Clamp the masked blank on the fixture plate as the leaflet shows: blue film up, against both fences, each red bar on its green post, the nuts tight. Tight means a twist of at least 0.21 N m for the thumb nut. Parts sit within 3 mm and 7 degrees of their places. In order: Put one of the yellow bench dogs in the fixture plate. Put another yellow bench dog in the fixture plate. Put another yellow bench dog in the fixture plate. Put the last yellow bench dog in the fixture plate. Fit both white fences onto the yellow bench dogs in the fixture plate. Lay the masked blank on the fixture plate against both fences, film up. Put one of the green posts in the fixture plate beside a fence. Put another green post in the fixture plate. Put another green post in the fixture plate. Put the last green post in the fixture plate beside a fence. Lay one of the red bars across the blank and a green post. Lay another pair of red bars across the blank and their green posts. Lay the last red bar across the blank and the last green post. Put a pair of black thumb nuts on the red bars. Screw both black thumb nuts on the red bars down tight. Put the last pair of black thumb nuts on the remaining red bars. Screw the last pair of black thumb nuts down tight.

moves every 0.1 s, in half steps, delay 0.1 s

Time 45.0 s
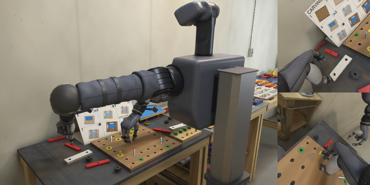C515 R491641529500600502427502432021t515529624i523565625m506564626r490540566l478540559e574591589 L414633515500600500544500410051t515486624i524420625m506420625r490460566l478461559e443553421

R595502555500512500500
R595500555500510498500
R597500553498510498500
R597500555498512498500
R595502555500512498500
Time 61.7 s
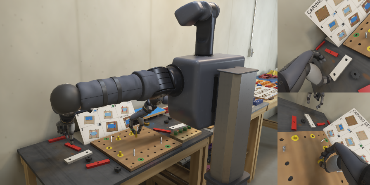C515 R493641552500600500402501522004t515537624i524557625m506556625r490542558l478541552e586599588 L414633515500600500544500410051t515486624i524420625m506420625r490460566l478461559e443553421

R400502461e406490455
R402506461e408478455
R412514464e418472460
R426520472e436480459
R453526482
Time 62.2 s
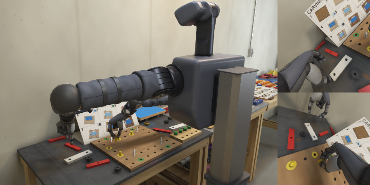C515 R466642541501600500402501522004t516537624i523557625m506556625r490542557l478541552e560595576 L414633515500600500544500410051t515486624i524420625m506420625r490460566l478461559e442553421

R478528493
R494522500
hold
R500502500
R500502500
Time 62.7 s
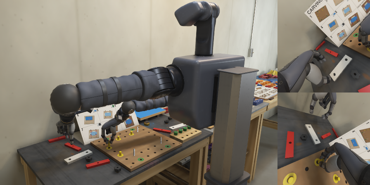C515 R459648538500600500402500522004t516537624i523557625m506556625r490542557l478541552e555595570 L414633515500600500544500410051t515486624i524420625m506420625r490460566l478461559e443553421

hold
hold
R502506500
R502512500498500498500
R500516500
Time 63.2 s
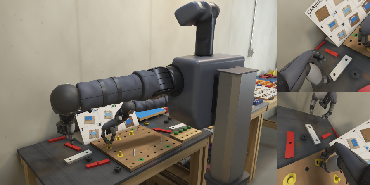C515 R459649538500600500402500522004t516537624i523557625m506556625r490542557l478541552e555596570 L414633515500600500544500410051t515486624i524420625m506420625r490460566l478461559e443553421

R500516500
R500516500
R500514500
R502510500
hold
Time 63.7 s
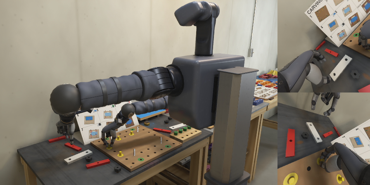C515 R459653538501600499402501522004t516537624i523557625m506556625r490542557l478541552e555597569 L414633515500600500544500410051t515486624i524420625m506420625r490460566l478461559e442553421

hold
hold
Rt500504499i500498500m500498500 L504502504500498500500
R500500502t501500500i500500501m500500501 L510504507500496500500
Rt500498500i500501500m500502500 L515508511500492500500
